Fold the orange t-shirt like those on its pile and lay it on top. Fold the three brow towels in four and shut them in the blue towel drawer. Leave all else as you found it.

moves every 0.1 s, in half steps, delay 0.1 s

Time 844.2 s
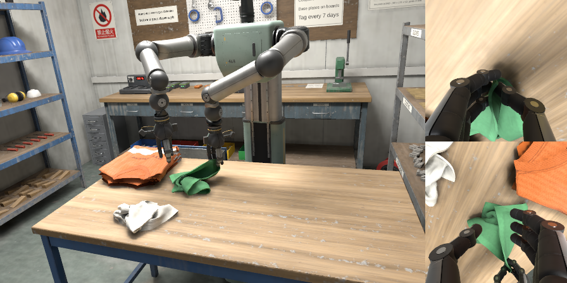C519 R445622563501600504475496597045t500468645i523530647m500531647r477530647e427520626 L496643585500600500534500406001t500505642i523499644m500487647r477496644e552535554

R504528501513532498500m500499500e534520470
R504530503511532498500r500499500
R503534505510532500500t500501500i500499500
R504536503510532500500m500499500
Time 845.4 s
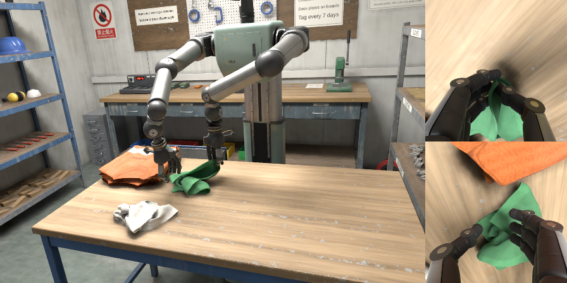C519 R445644564514596524544472585042t500469645i523529647m500529647r477529647e449539612 L496643584500600500534500406001t500505642i523499644m500487647r477496644e552535554

R504504503506518501500e543522485
hold
hold
R501496506
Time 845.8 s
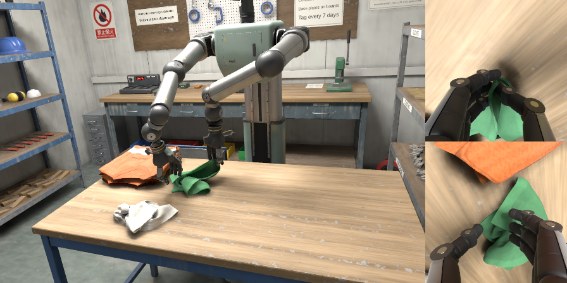C519 R445645563517595526553469579041t500470645i523528647m500528647r477528647e457543609 L496643584500600500534500406001t500505642i523499644m500487647r477496644e552535554

hold
hold
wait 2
R503496509
R504496511
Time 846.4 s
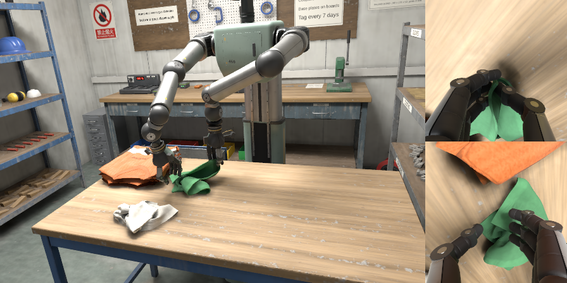C519 R445645563517595526553469579041t500470645i523528647m500528647r477528647e457543609 L496643584500600500534500406001t500505642i523499644m500487647r477496644e552535554

R504496511
hold
hold
hold
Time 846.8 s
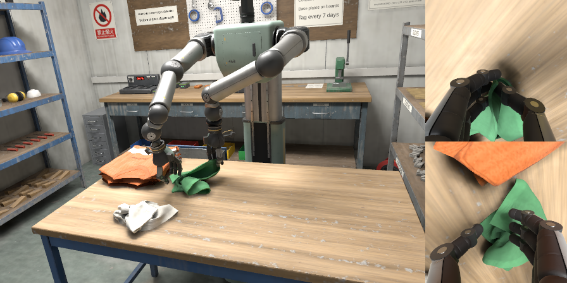C519 R445645564517595526553469579041t500470645i523528647m500528647r477528647e455542610 L496643584500600500534500406001t500505642i523499644m500487647r477496644e552535554

R503506507
R503516509
R504522511
R504520511
